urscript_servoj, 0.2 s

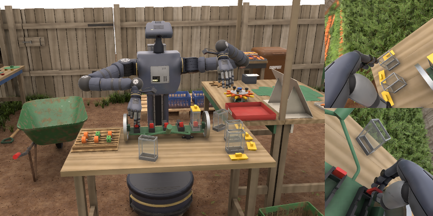R joints 79 48 -85 126 45 -91 78, 491 -170 114, 0 -10 -99, 100 -6 0, 2, tips 15 37 124, 23 53 126, 6 55 125, -10 43 56, -22 42 50. L joints 109 76 -78 120 84 -87 42, 466 321 315, 0 0 -100, -100 4 0, 96, tips 15 12 123, 21 -106 124, 4 -106 125, -13 -107 122, -28 -104 102. Torso joints 652. Base. Camera 2091 -179 750, -94 9 -33, 10 99 -1
servoj([1.3808, 0.8405, -1.4807, 2.2046, 0.7821, -1.5820, 1.3624]) # right
rq_move(249) # right
set_thumb([0.015, 0.037, 0.124]) # right
set_index([0.023, 0.053, 0.126]) # right
set_middle([0.006, 0.055, 0.125]) # right
set_ring([-0.010, 0.043, 0.056]) # right
set_little([-0.022, 0.042, 0.050]) # right
servoj([1.9033, 1.3206, -1.3649, 2.0971, 1.4685, -1.5132, 0.7393]) # left
rq_move(0) # left
set_thumb([0.015, 0.012, 0.123]) # left
set_index([0.021, -0.106, 0.124]) # left
set_middle([0.004, -0.106, 0.125]) # left
set_ring([-0.013, -0.107, 0.122]) # left
set_little([-0.028, -0.104, 0.102]) # left
set_torso([0.652])
set_base([0.000, 0.000, 0.0000])

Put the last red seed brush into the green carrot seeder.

servoj([1.3701, 0.8400, -1.4864, 2.2021, 0.7683, -1.5747, 1.3652]) # right
rq_move(255) # right
set_thumb([0.016, 0.048, 0.120]) # right
set_index([0.021, 0.045, 0.122]) # right
set_middle([0.006, 0.050, 0.122]) # right
set_base([0.000, 0.000, 0.0004])
